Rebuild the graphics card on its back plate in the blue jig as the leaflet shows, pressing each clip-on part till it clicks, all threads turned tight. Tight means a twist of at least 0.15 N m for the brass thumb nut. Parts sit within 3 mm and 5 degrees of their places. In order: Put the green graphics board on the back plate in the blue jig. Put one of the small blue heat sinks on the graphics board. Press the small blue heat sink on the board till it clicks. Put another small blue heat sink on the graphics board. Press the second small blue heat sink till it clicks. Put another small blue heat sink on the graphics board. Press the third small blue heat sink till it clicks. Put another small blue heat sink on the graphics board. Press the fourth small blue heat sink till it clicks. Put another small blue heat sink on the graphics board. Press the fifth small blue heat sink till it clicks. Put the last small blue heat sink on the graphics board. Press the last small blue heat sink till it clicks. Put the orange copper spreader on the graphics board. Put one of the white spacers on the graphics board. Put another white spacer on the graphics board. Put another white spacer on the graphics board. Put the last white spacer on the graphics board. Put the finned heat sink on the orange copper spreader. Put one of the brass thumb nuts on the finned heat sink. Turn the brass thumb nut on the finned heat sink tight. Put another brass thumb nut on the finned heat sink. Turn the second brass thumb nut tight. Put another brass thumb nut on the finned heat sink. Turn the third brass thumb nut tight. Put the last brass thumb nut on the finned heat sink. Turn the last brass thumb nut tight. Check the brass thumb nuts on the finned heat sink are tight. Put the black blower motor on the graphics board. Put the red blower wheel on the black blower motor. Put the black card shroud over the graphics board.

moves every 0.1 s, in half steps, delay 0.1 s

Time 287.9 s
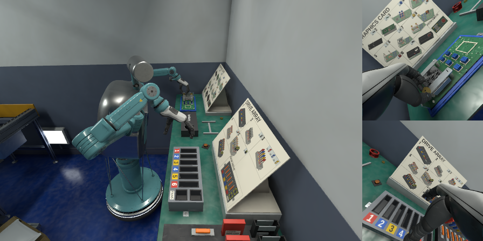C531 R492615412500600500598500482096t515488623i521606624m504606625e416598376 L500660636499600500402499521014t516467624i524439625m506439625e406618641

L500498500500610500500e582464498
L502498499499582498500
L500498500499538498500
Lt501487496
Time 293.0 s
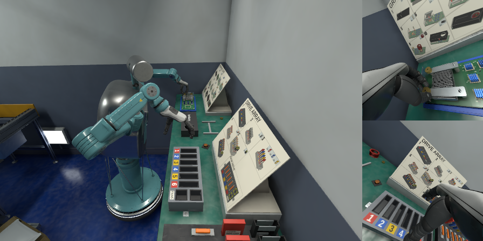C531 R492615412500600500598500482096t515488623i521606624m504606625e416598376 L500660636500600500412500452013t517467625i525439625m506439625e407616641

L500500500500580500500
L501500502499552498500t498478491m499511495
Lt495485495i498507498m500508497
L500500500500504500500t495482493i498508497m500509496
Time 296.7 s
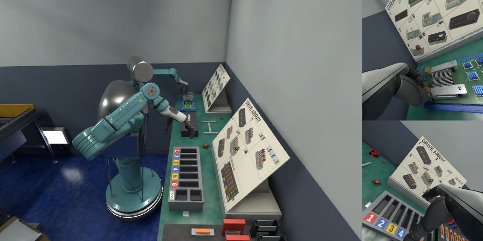C531 R492615412500600500598500482096t515488623i521606624m504606625e416599376 L500660637500600500408500460013t520467624i524437625m505441624e406618641

L501500497500570500500
L501500497500566500500
L501500497499542498500
L502500495498518501500t495481492
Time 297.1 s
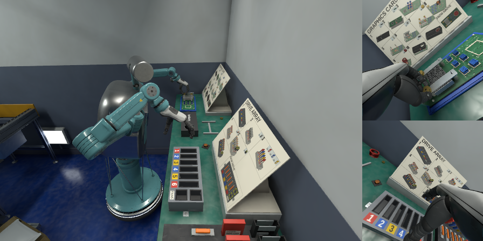C531 R492615413500600500598500482096t515488623i521606624m504606625e416599376 L500660637500600500400500499012t517466624i525437626m506442624e404618641

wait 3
Lt498490497i499507498m500502499
L501498493t500500501i500501500m500501500
Lt500501500i500499500m500499500
L499494494t500501500i500498500m500498500
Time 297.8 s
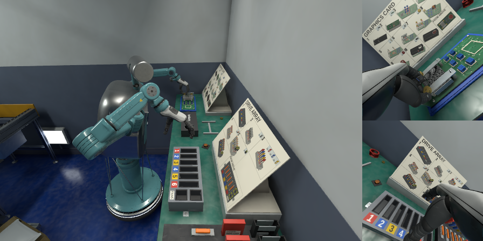C531 R492615412500600500598500482096t515488623i521606624m504606625e416599376 L500660637500600500400500502015t516469625i525437626m505442624e405618641

L499478494t500501499i500497500m500497500
L499460494t500502500i500497500m500497500
L499452498t499506500i500494500m501491500
L498456501i499496500m501491501
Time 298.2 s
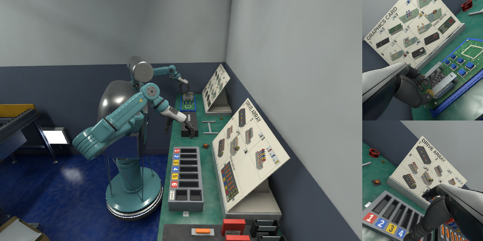C531 R492615412500600500598500482096t515488623i521606624m504606625e416599376 L500654636500600500400500503019t516470624i525434626m505439624e405618641

L500472500t499505500
hold
hold
hold
hold
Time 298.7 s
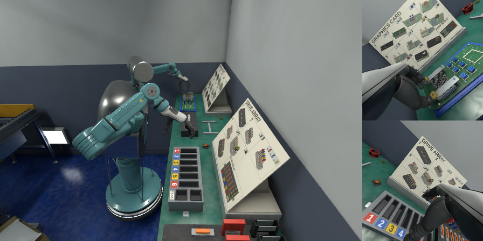C531 R492615412500600500598500482096t515488623i521606624m504606625e416599376 L500650636500600499400500503030t515476624i524430626m506431625e406617641

B501495500
B505484500
B510469500
B514457500
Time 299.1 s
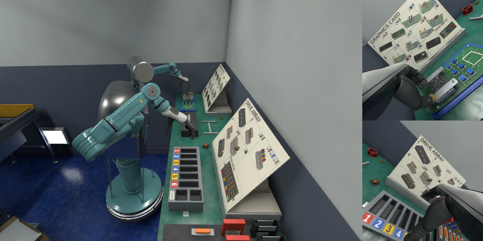C531 R494615409500600500598500482096t515488623i521606624m504606625e417599373 L502650632500600499400500503031t515476624i524430626m506431625e407617639

B515452500
B514456500
B510468500
B505484501
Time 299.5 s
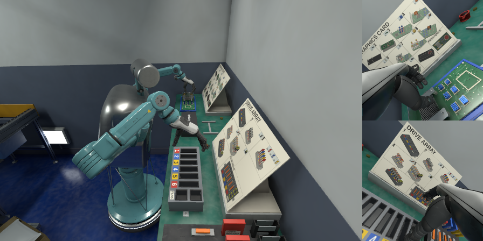C531 R504616388500600500598500482096t515488623i521606624m504606625e428599353 L513649612500600500400500503031t515476624i524430626m506431625e418617618

hold
hold
hold
hold
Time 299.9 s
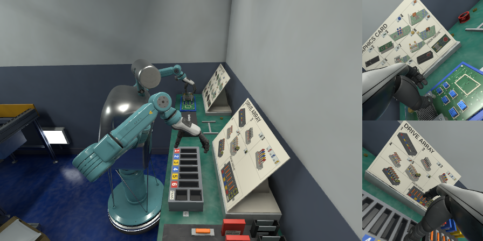C531 R505615389500600500598500482096t515488623i521606624m504606625e429599352 L512650612500600500400500502031t515476624i524430626m506431625e418617617

hold
hold
L502500481
L501500459
L503500428
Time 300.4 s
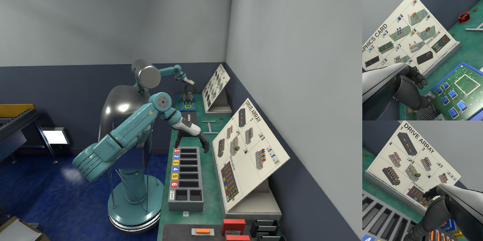C531 R505615388500600500598500482096t515488623i521606624m504606625e428599352 L512650611500600499400500502031t515476624i524430626m506431625e418617617

L505500405
L506500385
L509500374
L516500370
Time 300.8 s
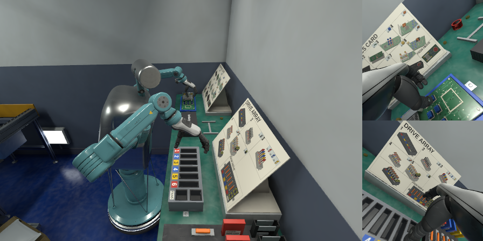C531 R505615388500600500598500482096t515488623i521606624m504606625e429599352 L513650592500600500400500502031t515476624i524430626m506431625e422615617

L529500373e588462493
L549500382
L568498393
L590500408
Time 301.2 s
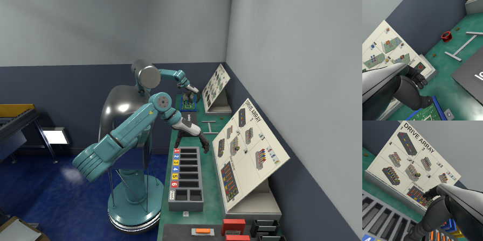C531 R505615388500600500598500482096t515488623i521606624m504606625e429599352 L519650566500600500400500502031t515476624i524430626m506431625e440608615

L606500427
L617502444e606482439
L622500457e596486432
L622500466e584494432
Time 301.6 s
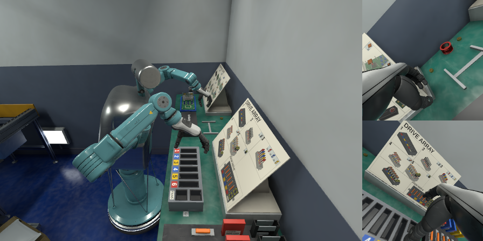C531 R505615388500600500598500482096t515488623i521606624m504606625e429599352 L540650550499600500400499502031t515476624i524430626m506431625e465603604

L614504472e577506431
L595524478e560518442
L571544486e544524455
L540552495
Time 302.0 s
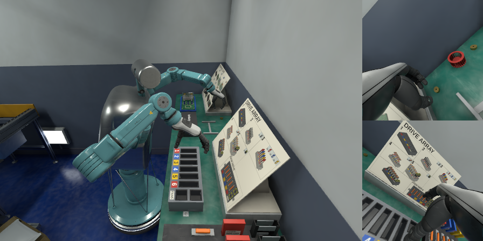C531 R505615388500600500598500482096t515488623i521606624m504606625e429599352 L563652543499600499400499503031t515476624i524430626m506431625e482603589

L516546501501500497500
L503528505
hold
hold
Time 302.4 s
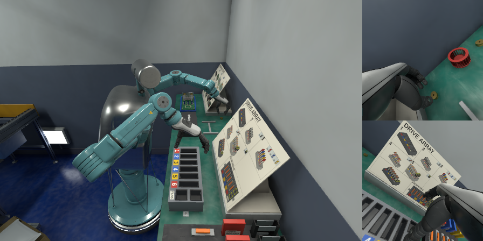C531 R505615388500600500598500482096t515488623i521606624m504606625e429599352 L568660542500600500400500503031t515476624i524430626m506431625e485608586

hold
hold
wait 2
L500500504
hold
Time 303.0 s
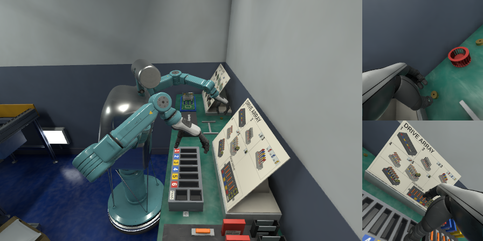C531 R505615388500600500598500482096t515488623i521606624m504606625e429599352 L568661542500600500400500503031t515476624i524430626m506431625e485608586

hold
hold
L501512497
L501524497
L503538496
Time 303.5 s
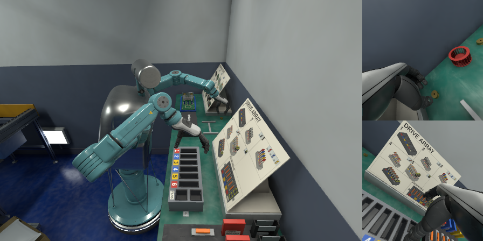C531 R505615388500600500598500482096t515488623i521606624m504606625e429599352 L568661542500600500400500503031t515476624i524430626m506431625e485608586

L504544498
L502542499
L502532499
L502518499
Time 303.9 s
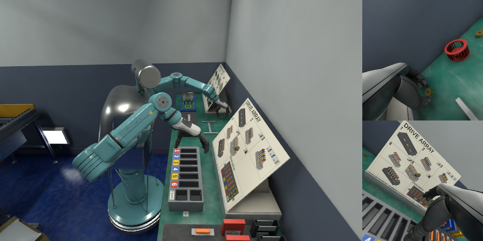C531 R505615388500600500598500482096t515488623i521606624m504606625e429599352 L569670542500600500400500503031t515476624i524430626m506431625e486613586

L500506500
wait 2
Li500500499
Lt500495500i500507499m500504500
Li500506500
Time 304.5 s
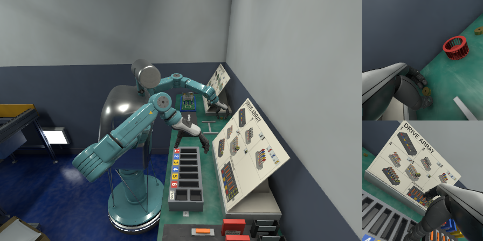C531 R505615388500600500598500482096t515488623i521606624m504606625e429599352 L569672542500600500400500503031t515476624i524430626m506431625e486614586

Li500504500m500505500
Lt500496500i500504500m500505500
Lt500496500i500505500
Lt500496500m500505500
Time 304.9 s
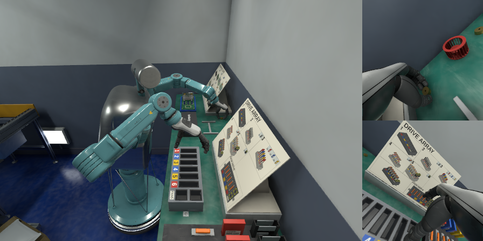C531 R505615388500600500598500482096t515488623i521606624m504606625e429599352 L569672542500600500400500503022t515472624i524436625m506436625e486614586

Lt500495500i500505500m500505500
Lt500499500i499500500m500505500
Lt500496499i499502499m500500499
Lt500492498i499503499m500501499
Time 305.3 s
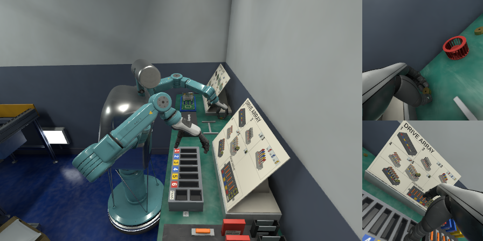C531 R505615388500600500598500482096t515488623i521606624m504606625e429599352 L569672542500600500400500503016t515471625i524440626m506440626e486614586

Li500504499
Lt500491498i500504499m500503499
hold
Li499504499
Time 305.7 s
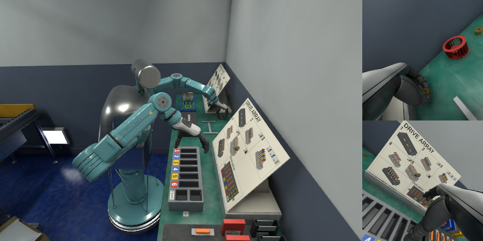C531 R505615388500600500598500482096t515488623i521606624m504606625e429599352 L569672542500600500400500503015t515470625i524440626m506439625e486614586

L500492500
L500476500e498484501
L500454500e495472503
L496432500e496462500
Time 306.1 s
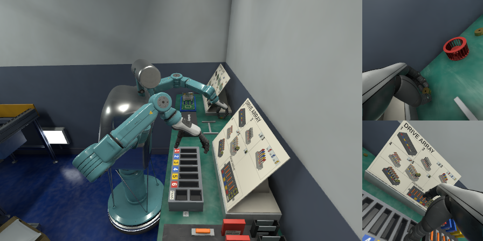C531 R505615388500600500598500482096t515488623i521606624m504606625e429599352 L569669542500600500400500502015t515470625i524440626m506439625e486611586

L478430500500494500500
L449448502500482500500
L420474503500472500500
L403490503500466500500
